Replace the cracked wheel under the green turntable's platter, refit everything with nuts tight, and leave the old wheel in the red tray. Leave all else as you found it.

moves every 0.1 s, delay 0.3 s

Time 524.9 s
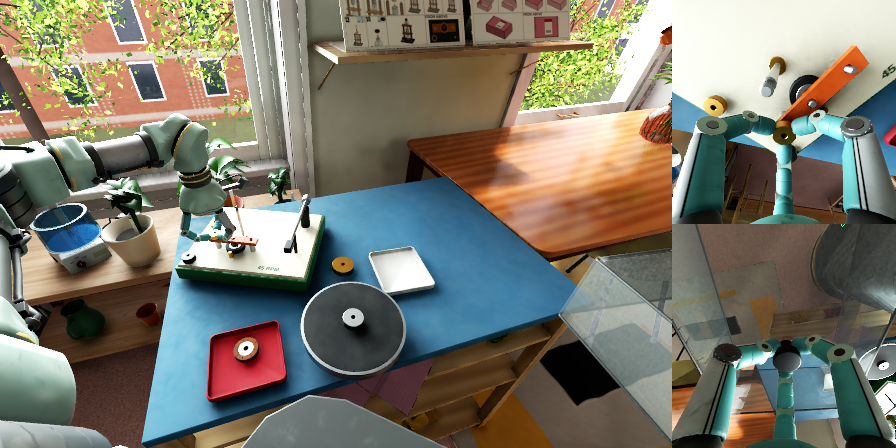C538 R616557281500600500409500541015t500487644i514510644m487510645e638524220 L432613385500600500578500437020t500518632i515491632m484491632e394547325 E524538

Rt503528480 L499498499500491500500t500503500i502499500m498499500
Rt503528480 L499498499500459500500t500503500i503499500m498499500
Rt503528480 L499498499500437500500
Rt503528480 L500498499500427500500
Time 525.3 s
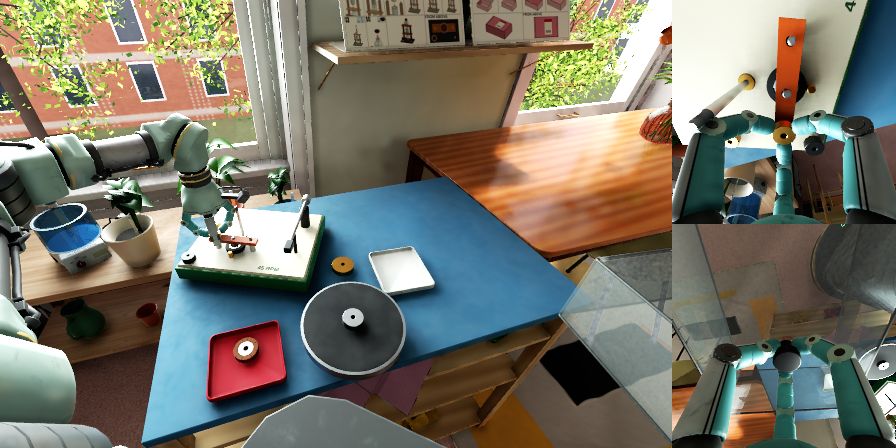C538 R616557281500600500409500541015t500487644i514510644m487510645e638524220 L432613385500600500543500410023t500519632i517490633m483490633e394546325 E524538

Rt503528480 L500499499500423500500
Rt503528480 L500499498500422500500t500501500
Rt503528480 L499499499500421500500m499499500
Rt503528480 L499498499500429500500t500495500i496502499m504502500
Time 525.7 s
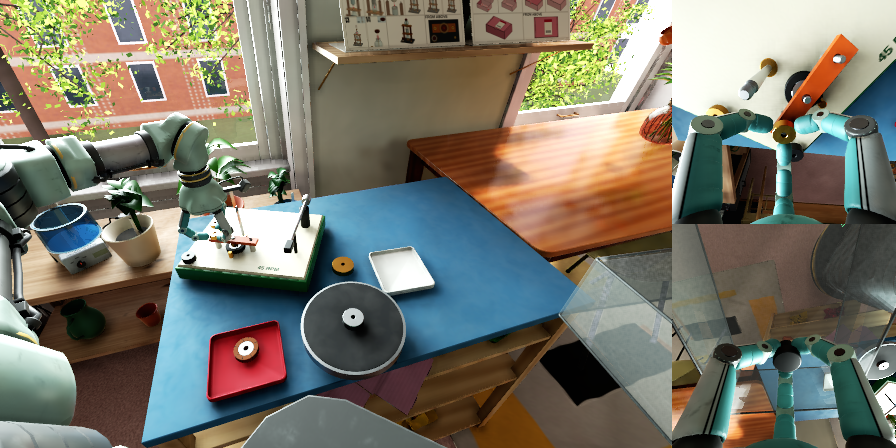C538 R616557281500600500409500541015t500487644i514510644m487510645e638524220 L432613385500600500586500450027t500521632i519489633m481490633e394547325 E524538

Rt503528480 L499498499500467500500i495503499
Rt503528480 L500499499500512500500m504502500
Rt503528480 L500499499500549500500t500500499i499500499m501501499e503493501
Rt503528480 L500499499501568500500t500497498i495502497m505503497
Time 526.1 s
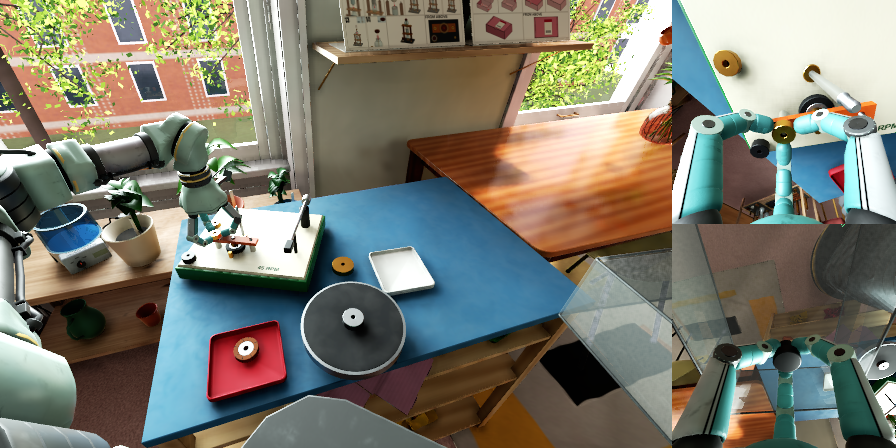C538 R616557281500600500409500541015t500487644i514510644m487510645e638524220 L432613385501600500596500529023t500519633i517490633m483490633e394549325 E524538

Rt503528480 L499499499501576500500t500494496i491505494m509505494
Rt503528480 L499498499501578500500t500492496i490507493m511506493
Rt503528480 L500498499500579500500
Rt503528480 L500498499500576500500t500493496
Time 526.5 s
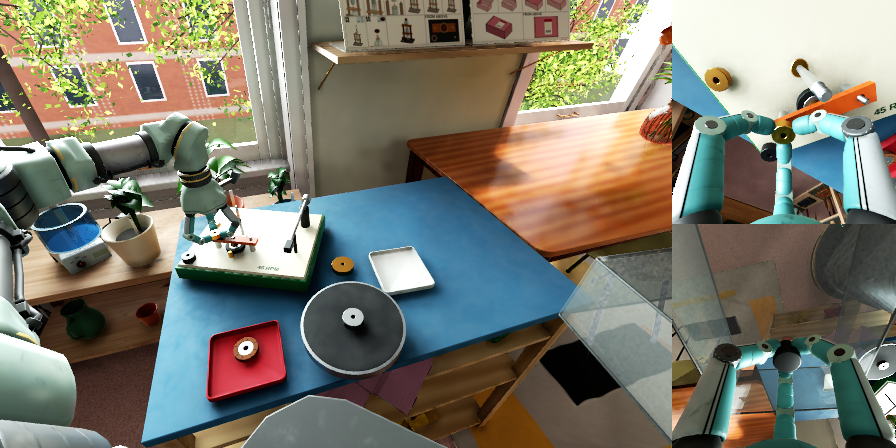C538 R616557281500600500409500541015t500487644i514510644m487510645e638524220 L432613385500600500599500484021t500519632i516490632m484491633e394548325 E524538

Rt503528480 L500498499500557500500
Rt503528480
Rt503528480
Rt503528480 L500498499500506500500t500496497i494504496m507503495
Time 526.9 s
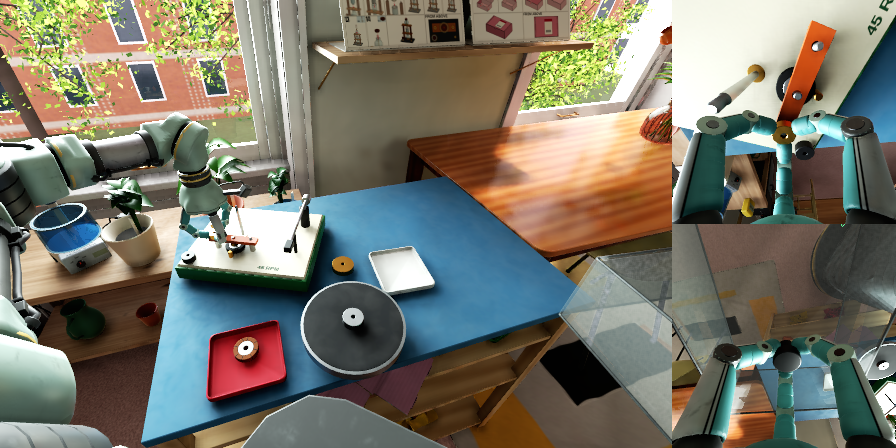C538 R616557281500600500409500541015t500487644i514510644m487510645e638524220 L432613385500600500550500414020t500518632i516491632m484491632e394546325 E524538

Rt503528480
Rt503528480
Rt503528480 Li494503496m507504496
Rt503528480 Lt500496498i495502497m505503497
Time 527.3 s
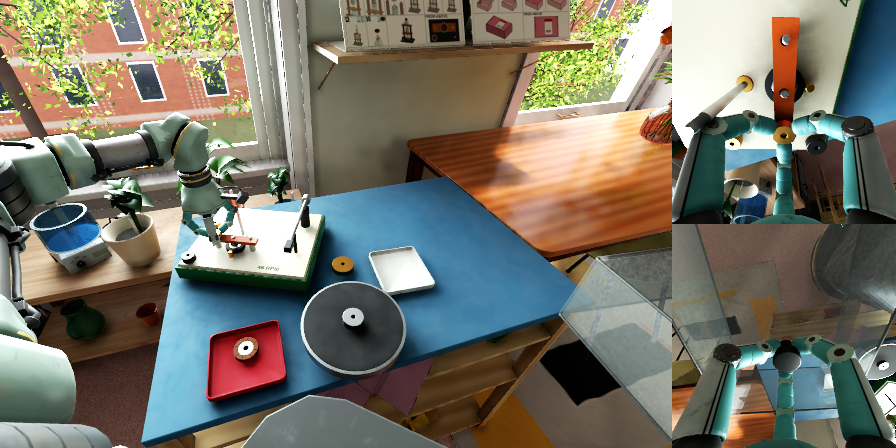C538 R616557281500600500409500541015t500487644i514510644m487510645e638524220 L432613385500600500538500408020t500518632i516492632m484491632e394546325 E524538

Rt503528480 L500498499500499500500t500499499i498501499m502501499
Rt503528480 L500498499500494500500t500501500i501500500m500499500
Rt503528480 L499498499500475500500t500502500i502499500m498499500
Rt503528480 L499498498500453500500t500503500i503498500m498499500
Rt503528480 L499498498500436500500
Rt503528480 L499499498500427500500t500501500i501499500
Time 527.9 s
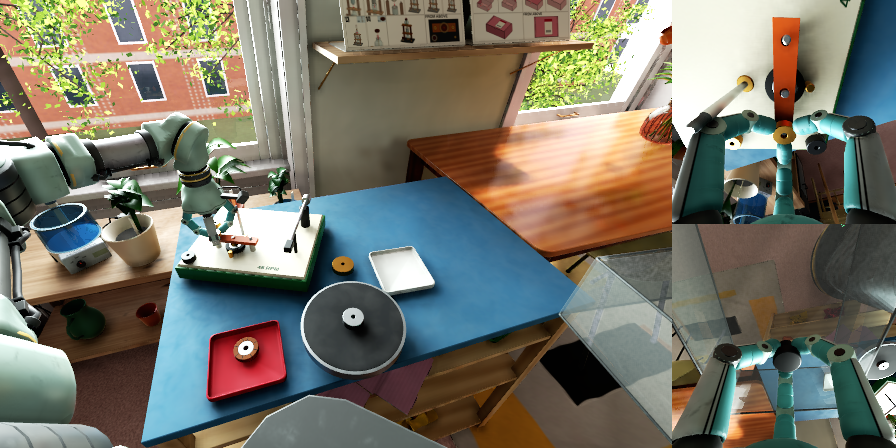C538 R616557281500600500409500541015t500487644i514510644m487510645e638524220 L432613385500600500541500409023t500520632i517491632m483491633e394546325 E524538

Rt503528480 L500499499500423500500
Rt503528480 L500499499500422500500m499499500
Rt503528480 L500498499500421500500
Rt503528480 L499498499500429500500t500496500i496501500m504502500e502502502
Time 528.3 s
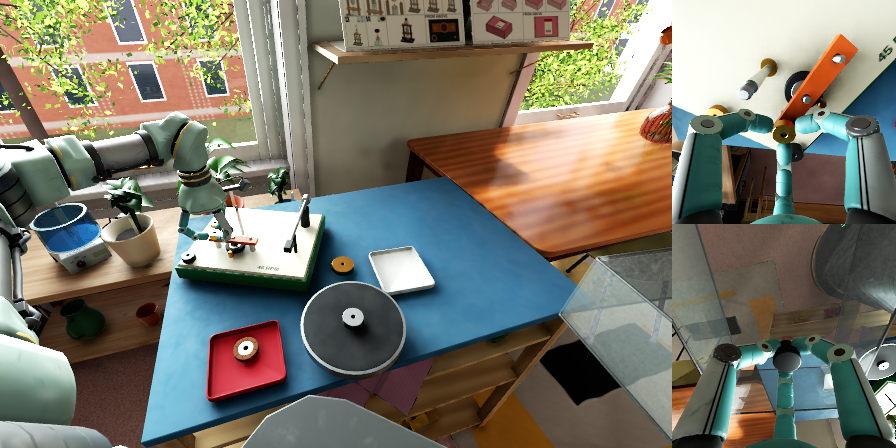C538 R616557281500600500409500541015t500487644i514510644m487510645e638524220 L431613385500600500586500450028t500522632i519490632m482490633e394547325 E524538

Rt503528480 L499499498500467500500t500495500i496502500
Rt503528480 L499499499500512500500i496502500m504502500
Rt503528480 L500499499500549500500t500501500i499500500m501500499
Rt503528480 L500499499500568500500t500498498i496502497m505503497
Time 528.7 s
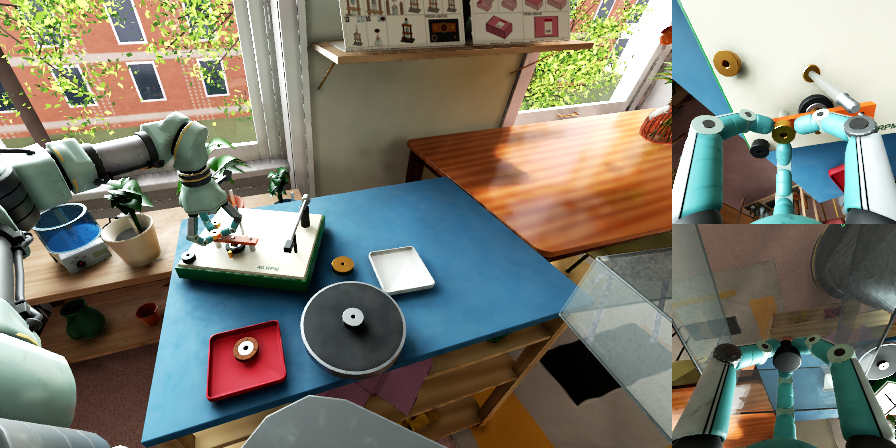C538 R616557281500600500409500541015t500487644i514510644m487510645e638524220 L431613385500600500596500529023t500519632i517490633m483491633e394548325 E524538

Rt503528480 L500499499501576500500t500494496i492505494m509505494
Rt503528480 L500499499501578500500t500492496i490507493m511506493
Rt503528480 L500498499501579500500
Rt503528480 L500498499500576500500t500495497i493505495m508504495
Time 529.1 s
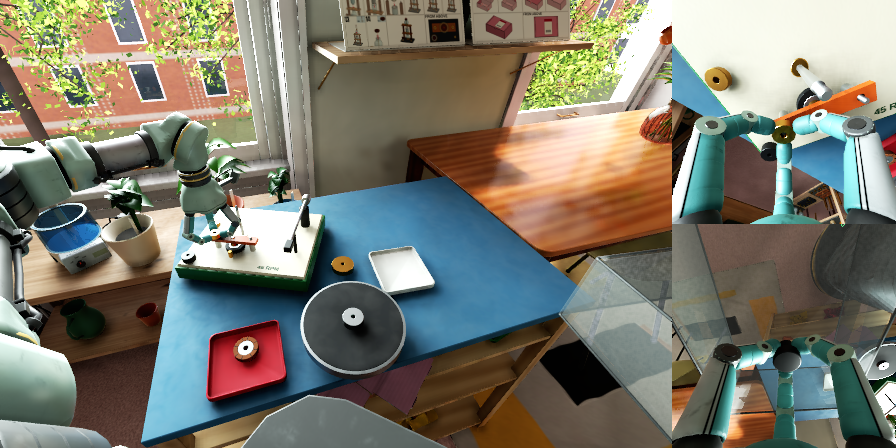C538 R616557281500600500409500541015t500487644i514510644m487510645e638524220 L431613385500600500599500484022t500519632i516490632m484491632e394548325 E524538

Rt503528480 L500498499500556500500t500499499i498501499m503501499
Rt503528480 L500498499500529500500t500501500i501499500m499500500
Rt503528480 L500498499500491500500t500502500i502499500m498499500
Rt503528480 L500498499500459500500t500503500i502499500m498498500
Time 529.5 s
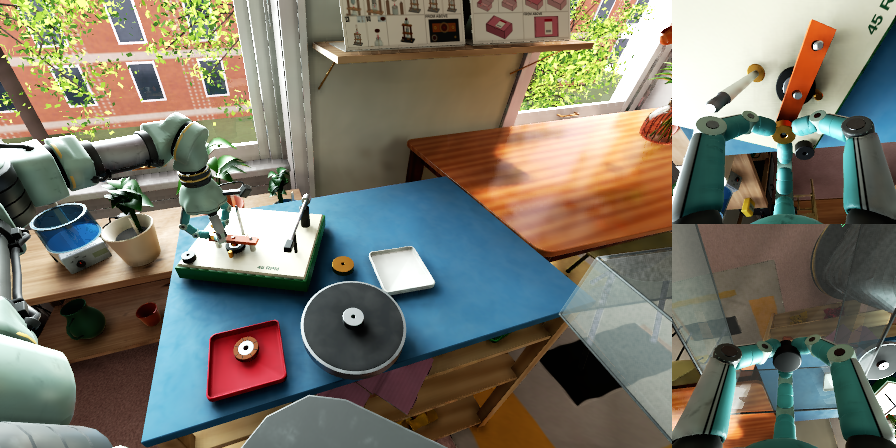C538 R616557281500600500409500541015t500487644i514510644m487510645e638524220 L431613385500600500557500418020t500518631i515491632m484492632e394547325 E524538

Rt503528480 L500498499500437500500e502502502
Rt503528480 L499499499500427500500t500501500
Rt503528480 L499499498500423500500i501500500m499499500
Rt503528480 L499499498500422500500
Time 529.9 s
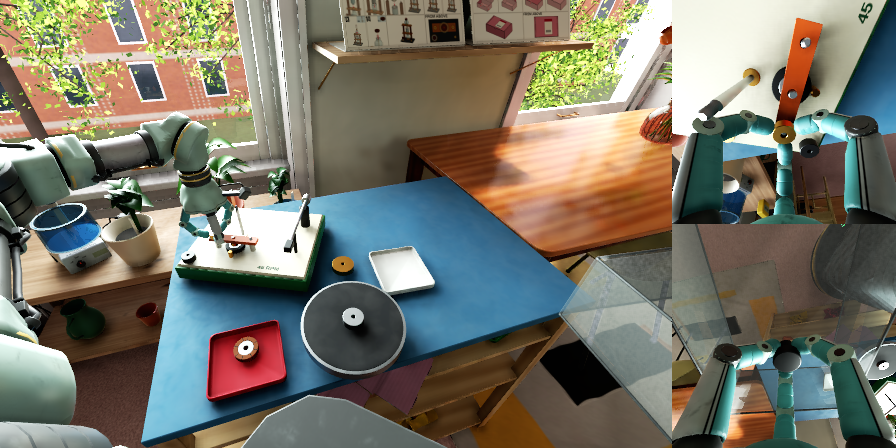C538 R616557281500600500409500541015t500487644i514510644m487510645e638524220 L432613385500600500561500421026t500521632i517489632m482490633e394546325 E524538

Rt503528480 L500498499500422500500i501500500
Rt503528480 L500499499500429500500t500496501i497502501m504502500
Rt503528480 L500499499500467500500t500495501
Rt503528480 L499499499500512500500i496502500m505502500
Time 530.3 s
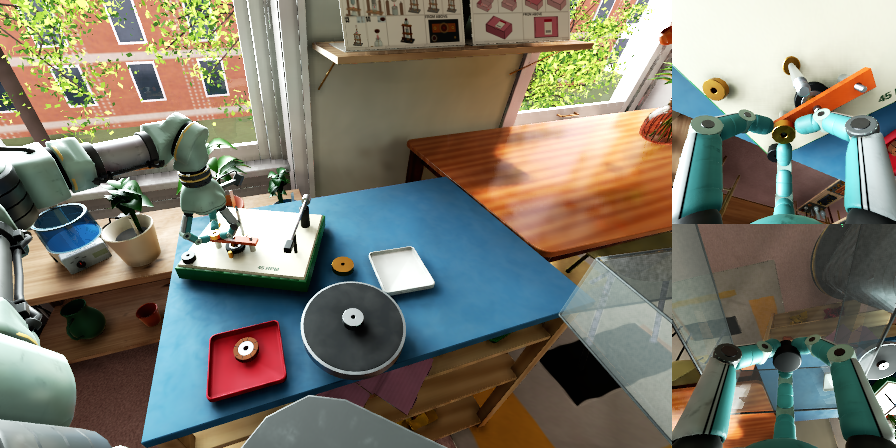C538 R616557281500600500409500541015t500487644i514510644m487510645e638524220 L431613385500600500599500488028t500522632i518489632m481489633e394548325 E524538

Rt503528480 L499498499500549500500t500501500i499501499m501500499e503495502
Rt503528480 L500499499500568500500t500498498i495503497m505503497
Rt503528480 L500499499501576500500t500494496i491505494m509505494
Rt503528480 L500499499500578500500t500492495i489507492m511506492
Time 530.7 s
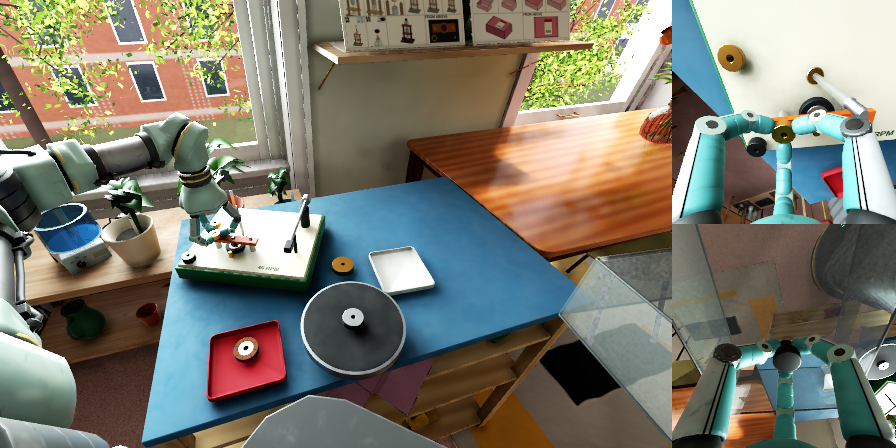C538 R616557281500600500409500541015t500487644i514510644m487510645e638524220 L431613385500600500598500520022t500518633i517490633m483491633e394549325 E524538

Rt503528480 L500498499500580500500m510506493
Rt503528480 L500498498500576500500t500495497i493505495m508504495
Rt503528480 L500497498500556500500t500498499i497502499m503501499
Rt503528480 L500498498500529499500t500501500i501499500m499500500
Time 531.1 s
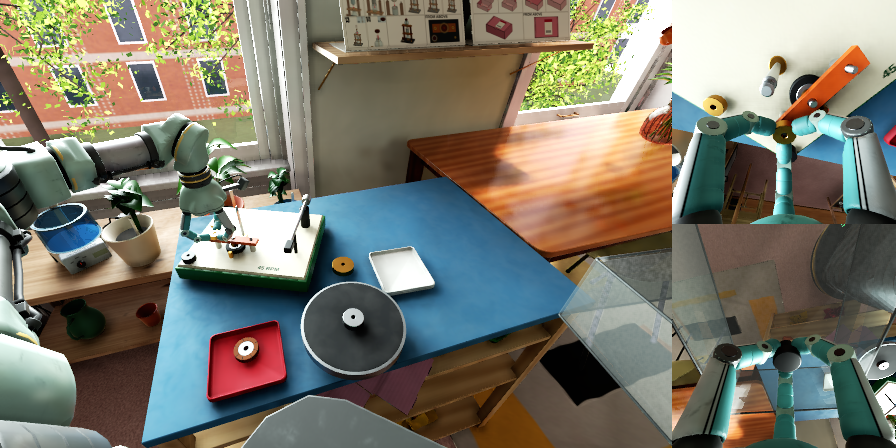C538 R616557281500600500409500541015t500487644i514510644m487510645e638524220 L431613385500600500578500437020t500518632i515491632m484491632e394547325 E524538

Rt503528480 L500498498500491500500t500502500i502499500m498499500
Rt503528480 L500498499500459500500t500503500i503499500m497499500
Rt503528480 L500498499500437500500e503501503
Rt503528480 L500499499500427500500i501499500
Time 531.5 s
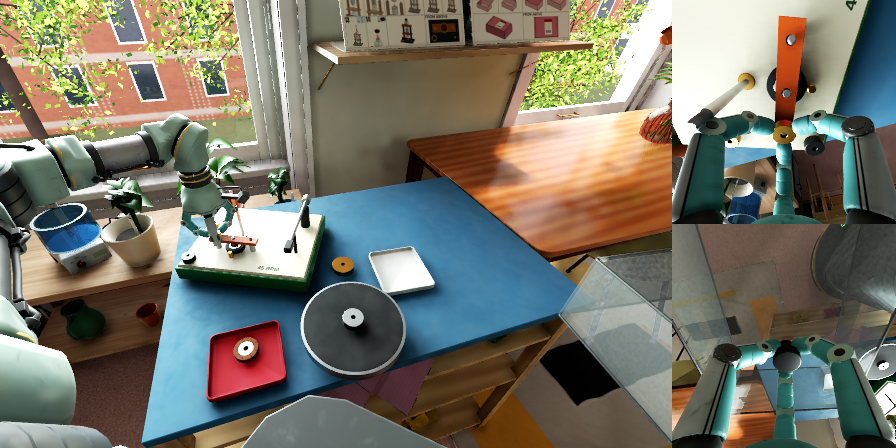C538 R616557281500600500409500541015t500487644i514510644m487510645e638524220 L431613385500600500543500410023t500519632i516489633m483490633e394547325 E524538

Rt503528480 L500499499500423500500i501499500
Rt503528480 L500499499500422500500t500501500i501500500m500499500
Rt503528480 L499498499500421500500
Rt503528480 L499498499500429500500t500496501i496503500m504502500
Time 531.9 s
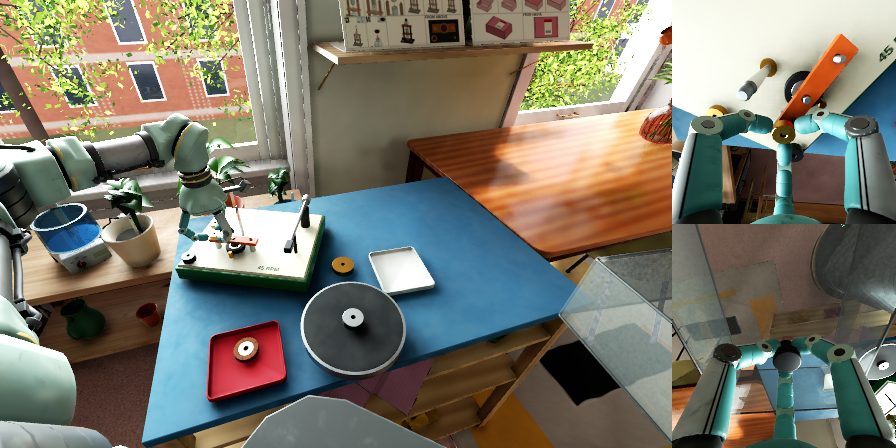C538 R616557281500600500409500541015t500487644i514510644m487510645e638525220 L432613385500600500591500459028t500522632i518488633m481490633e394547325 E524538

Rt503528480 L499498499500467500500
Rt503528480 L499499498500512500500t500495500i495503500m504503500
Rt503528480 L500499498501549500500t500500499i499501499m501500499
Rt503528480 L500499498501568500500t500498498i495503497m505502497
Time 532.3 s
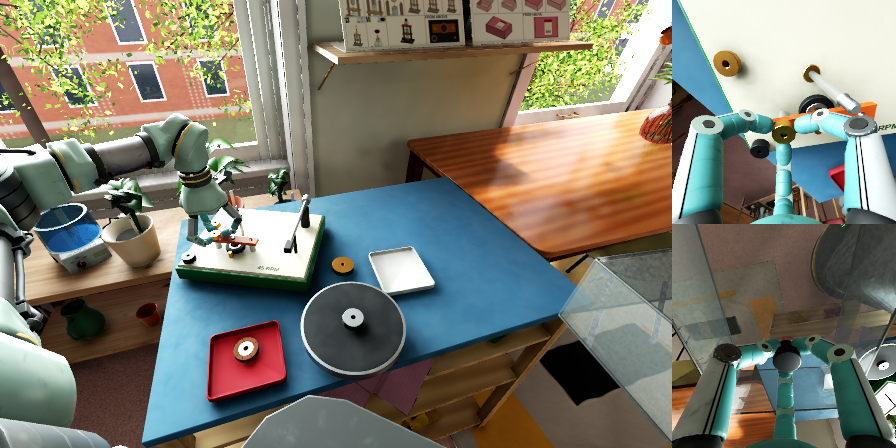C538 R616557281500600500409500541015t500487644i514510644m487510645e638525220 L432613385500600500596500529023t500519633i517490633m483490633e394549325 E524538

Rt503528480 L500499498500576500500t500494496i491505493m509504494
Rt503528480 L500499499500578500500t500492495i488507492m511506493
Rt503528480 L500498499500579500500e504491502
Rt503528480 L500498499500576500500i489506493
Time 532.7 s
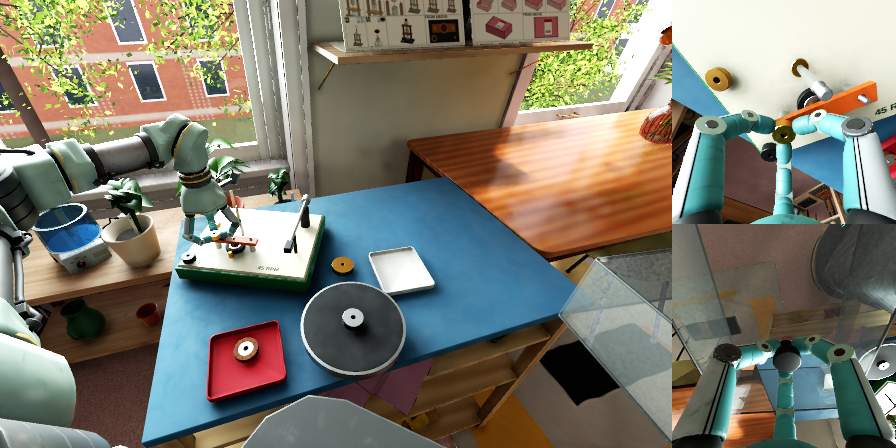C538 R616557281500600500409500541015t500487644i514510644m487510645e638525220 L431613385500600500599500484022t500519632i516491633m484491632e393548325 E524538

Rt503528480 L500498499501557500500
Rt503528480i453476439
Rt503528480
Rt503528480 L499498499500506500500t500496498i493504496m507503496
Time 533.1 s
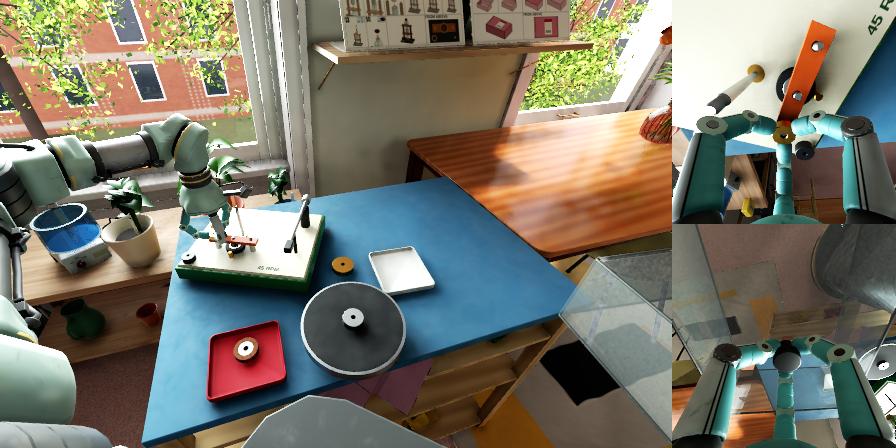C538 R616557281500600500409500541015t500487644i514510644m487510645e638524220 L431613385500600500550500414020t500518632i516491632m484491632e394546325 E524538

Rt503528480i454475438
Rt503528480
Rt503528480
Rt503528480i453476439
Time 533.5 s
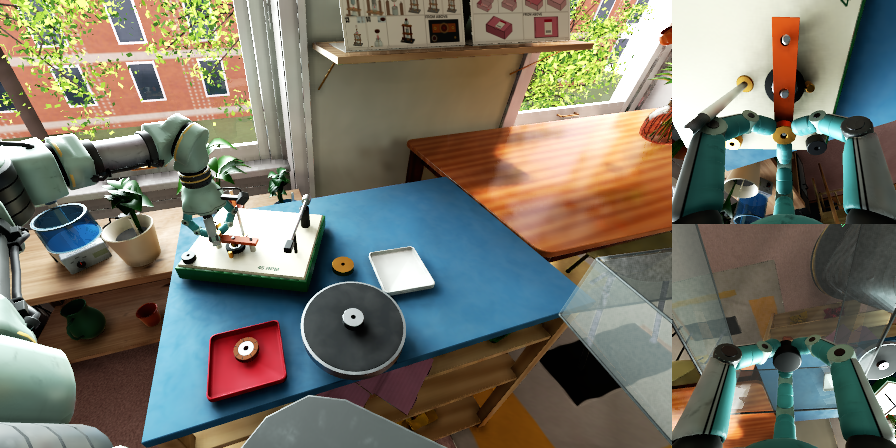C538 R616557281500600500409500541015t500487644i514510644m487510645e638524220 L432613385500600500538500408020t500518632i516491632m484491632e394546325 E524538

Rt503528480 Lt500497498i494503497m505502497
Rt503528480 L500498499500499500500t500499499i498501499m502501499
Rt503528480i453475438 L500498499500494500500t500501500i501500500m499500500
Rt503528480 L500498498500475500500t500502500i502499500m498499500
Rt503528480 L500498498500453500500t500503500i503498500m497498500
Rt503528480 L499499498500436500500
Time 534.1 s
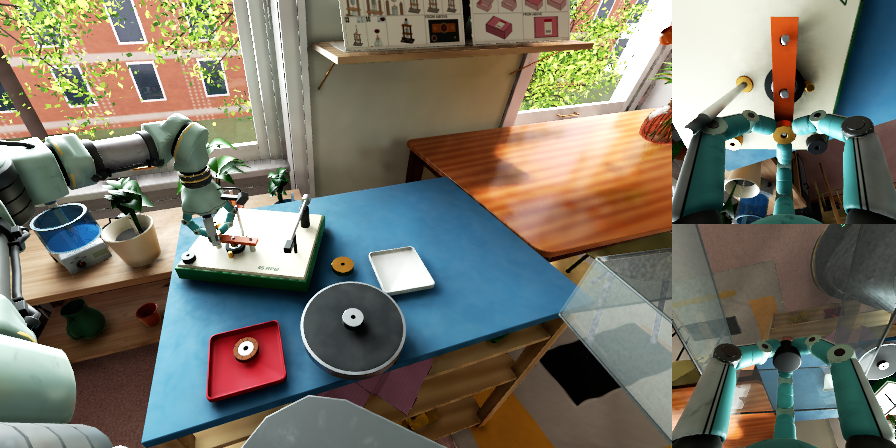C538 R616557281500600500409500541015t500487644i514510644m487510645e638524220 L431613385500600500538500407021t500519632i516491633m484491632e394546325 E524538

Rt503528480 L499499499500427500500
Rt503528480 L499499499500423500500
Rt503528480 L500498499500422500500
Rt503528480 L500498499500421500500
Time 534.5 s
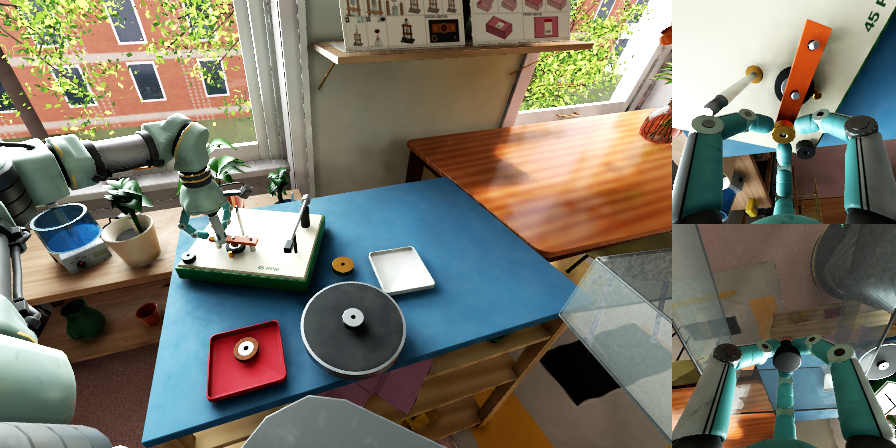C538 R616557281500600500409500541015t500487644i514510644m487510645e638524220 L432613385500600500575500434028t500522632i519489633m481489632e394547325 E524538

Rt503528480 L500499499500429500500t500495500i496502499m504502500
Rt503528480 L500499499500467500500t500494500i495502499
Rt503528480 L500499499501512500500i495502500m504502500
Rt503528480 L499498499501549500500t500501500i500499500
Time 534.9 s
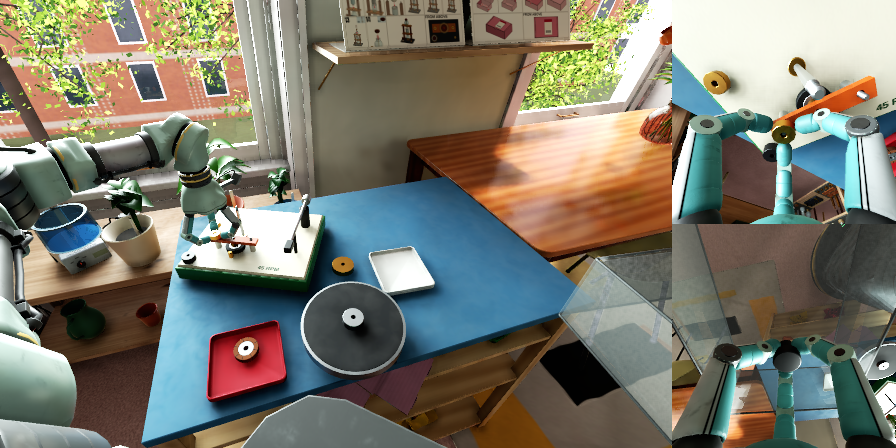C538 R616557281500600500409500541015t500487644i514510644m487510645e638524220 L432613385500600500600500509029t500522632i520489633m480489632e394549325 E524538

Rt503528480 L499499499501568500500t500496497i493504496m507504496
Rt503528480 L499499499500576500500t500491493i487508490m513507490e503491501
Rt503528480 L499499499500578500500t500486490i482511485m519510485
Rt503528480 L500498499500579500500m518509486
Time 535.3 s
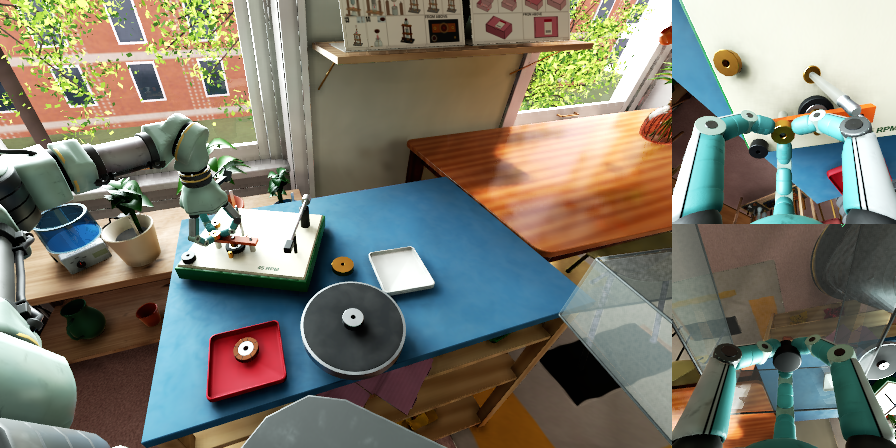C538 R616557281500600500409500541015t500487644i514510644m487510645e638524220 L432613385500600500599500512023t500519633i517490633m483491633e394549325 E524538

Rt503528480 L500498499500576500500t500490494i487508490m514507490
Rt503528480 L500498499500556500500t500497498i495503497m505503497
Rt503528480 L500498499500529500500t500501500i501500500m499500500
Rt503528480 L500498499500491500500t500502500i502499500m498499500
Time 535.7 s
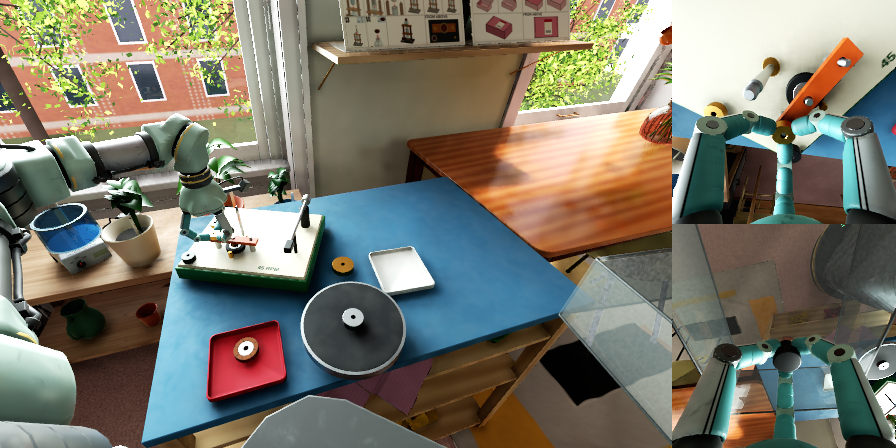C538 R616557281500600500409500541015t500487644i514510644m487510645e638524220 L431613385500600500578500438020t500518632i516491632m484492632e394547325 E524538

Rt503528480 L500498499500459500500t500503500i503498500m498498500
Rt503528480 L499498499500438500500i502499500
Rt503528480 L499498499500427500500t500501500
Rt503528480 L499498499500423500500
